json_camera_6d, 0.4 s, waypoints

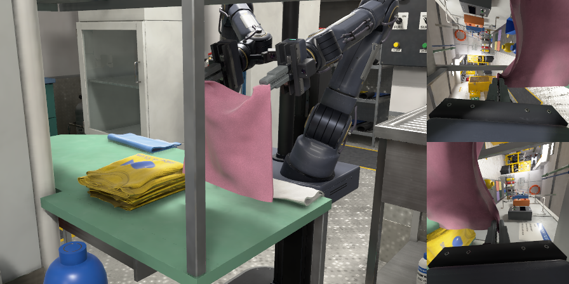R -29 -142 999, -65 46 -60, -19 -87 -45, 4. L 107 -116 875, -65 45 -61, 19 87 45, 3. Base. Camera 1267, 0 -97 -26
{"right": {"position": [-0.029, -0.142, 0.999], "rotation": [0.731, 0.181, -0.658, -0.191, -0.871, -0.452], "gripper": 0.004}, "left": {"position": [0.107, -0.116, 0.875], "rotation": [-0.734, -0.175, 0.657, 0.192, 0.873, 0.448], "gripper": 0.003}, "base": [0.000, 0.000, 0.000]}

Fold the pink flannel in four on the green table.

{"right": {"position": [-0.028, -0.146, 0.999], "rotation": [0.731, 0.178, -0.659, -0.185, -0.878, -0.442], "gripper": 0.000}, "left": {"position": [0.107, -0.118, 0.875], "rotation": [-0.732, -0.177, 0.658, 0.186, 0.877, 0.443], "gripper": 0.001}, "base": [0.000, 0.000, 0.000]}
